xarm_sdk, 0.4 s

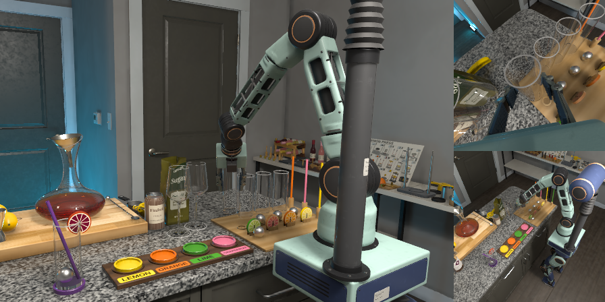R 532 -20 1070, 50 -37 -79, -55 -83 4, 57. Base. Camera -521 728 1397, 81 -56 -16, -57 -82 2
arm.set_servo_cartesian([531.7, -19.8, 1070.4, 177.1, -38.1, -31.7])
arm.set_gripper_position(352)
base.move(0.0, 0.0, 0.0)

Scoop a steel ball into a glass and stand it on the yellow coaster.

arm.set_servo_cartesian([473.4, -12.3, 1095.8, 173.3, -16.5, -23.4])
arm.set_gripper_position(293)
